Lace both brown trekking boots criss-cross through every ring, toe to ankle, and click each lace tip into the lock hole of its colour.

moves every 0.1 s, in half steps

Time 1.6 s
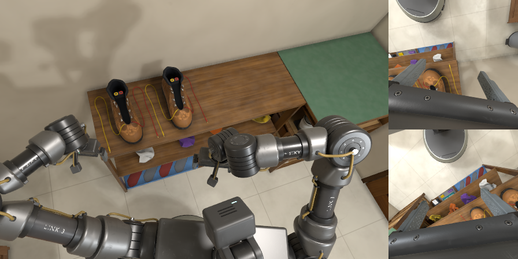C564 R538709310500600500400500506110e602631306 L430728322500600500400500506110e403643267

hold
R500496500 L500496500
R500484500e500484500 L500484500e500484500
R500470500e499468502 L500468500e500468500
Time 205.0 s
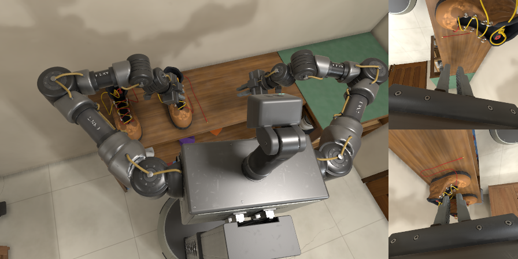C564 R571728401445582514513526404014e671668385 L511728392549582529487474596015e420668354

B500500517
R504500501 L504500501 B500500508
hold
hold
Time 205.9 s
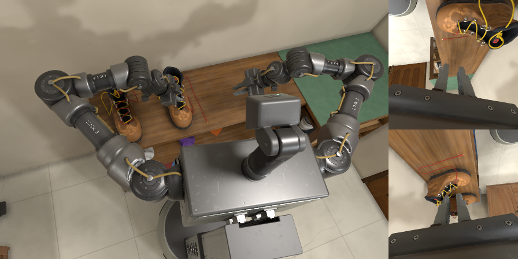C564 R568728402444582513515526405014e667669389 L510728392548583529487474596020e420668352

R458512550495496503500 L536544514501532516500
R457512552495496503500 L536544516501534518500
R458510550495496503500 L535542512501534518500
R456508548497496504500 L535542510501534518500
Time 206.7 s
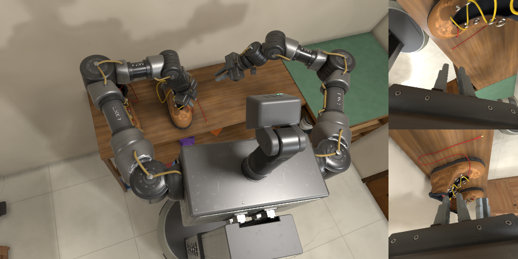C564 R548733424440580503521519404014e647674399 L526748397535593509544476587021e445672372

R456508548498496502500e443494517 L534540514503532519500
R456508546497498504500 L535540512503534517500e578496531
R463508539495498503500 L531540509502530514500
R468506533 L531540509502528514500
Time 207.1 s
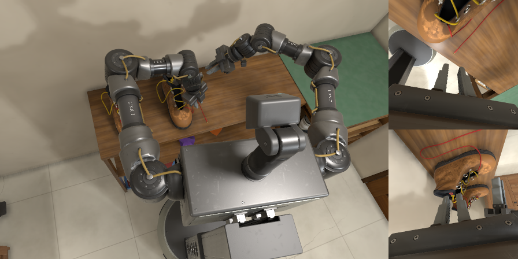C564 R539735433438579499523517404014e635673402 L533756400524597503566481573021e461672378

R473508532498498502500 L531542507501528516500
R471506532498498502500 L531540507502528514500
R473506530498498502500 L531540507502528514500
R473506530498498502500 L529540507502528514500
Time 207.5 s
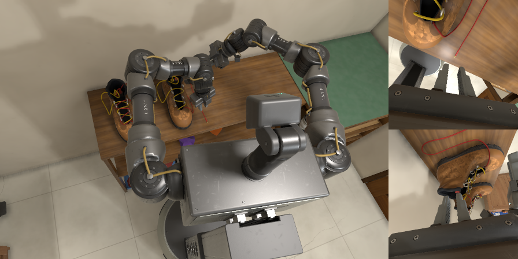C564 R534736439438578496525515404014e625674403 L539765401515599500579488560021e477674382

R471506530498496502500 L531540507502528514500
R473506528 L529544509504526513500
R483504518500500502500 L520556511502520511500
L510572512501514508500
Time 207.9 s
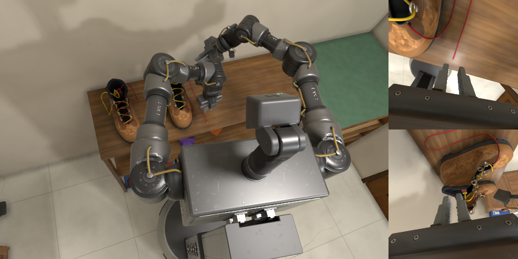C564 R528738445437577493527514405014e614674403 L545776404504600499591497541021e493679382

L506580511501512506500
L506576511503510505500
R500498500 L503548507501506504500
hold
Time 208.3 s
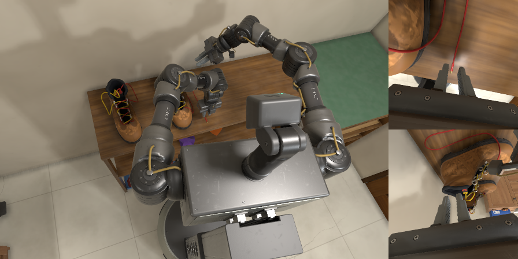C564 R528738446436577494526514405014e615674403 L547790406500600500594500535021e501689381

hold
hold
hold
hold
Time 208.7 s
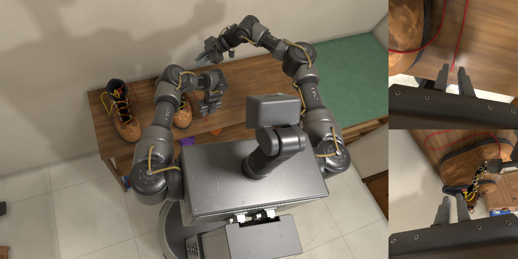C564 R528738446436577494526514405014e615674403 L546790406499600500594501535021e501689381

R500502502 L498500502
R497502504 L497502504
hold
hold
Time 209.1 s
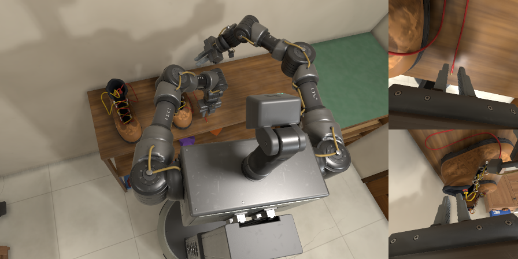C564 R528738446436577494526514405014e614674403 L546791406499600500594501535021e501689381

hold
L500524498500498500497
L500548498502494498500
L500544498
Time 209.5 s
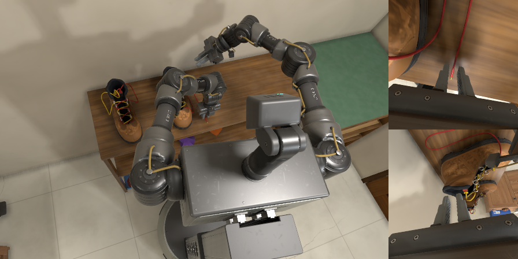C564 R528738446436577494526514405014e614674403 L546796406500600500593500536018e502693380

L500522500500498500500
L500510500
hold
L500502500
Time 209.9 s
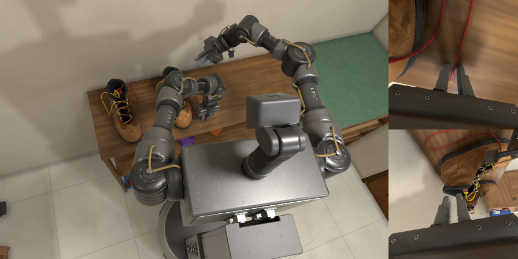C564 R528738446436577494526514405014e614674403 L546799406500600500593500537018e503696379

L500502500500500500483
hold
hold
hold
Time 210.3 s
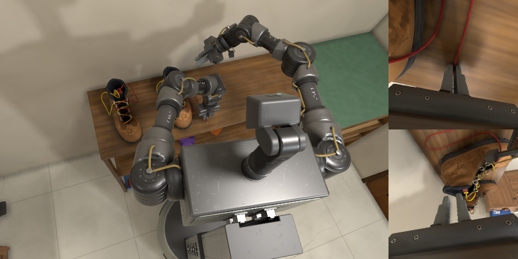C564 R528738446436577494526514405014e614674403 L546799406500600500593500537004e503696379

hold
hold
L500478500
L498456498500498500500
L491442493500486500500
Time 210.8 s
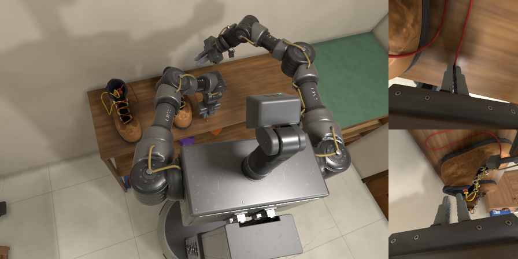C564 R528738446436577494526514405014e614674403 L546793406500600500592500539004e502693380

L482438487500472500500e460456512
L476434486500466500500
L476438484500464500500
L470454483498464500500
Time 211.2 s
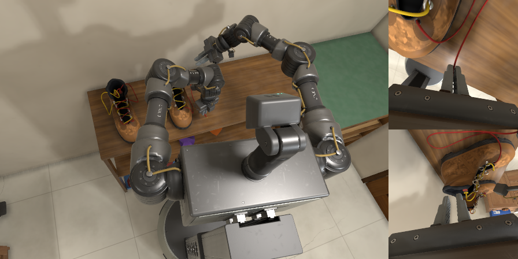C564 R528738446436577494526514405014e614674403 L541780403500600501579500561004e492684382

L464472486498462500500
L459482487500462500500
L460482485500462500500
L460482485500462500500
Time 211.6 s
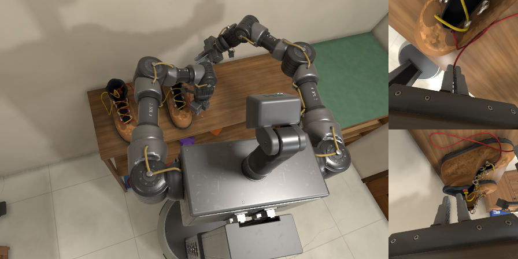C564 R528738446436577494526514405014e614674403 L532776400500600500559500581004e481682382

L460482485500462500500e460480498
L460482485498462500500e464468498
R500502498 L459480487500460500500
R498506489502498502500 L457486487502462500500
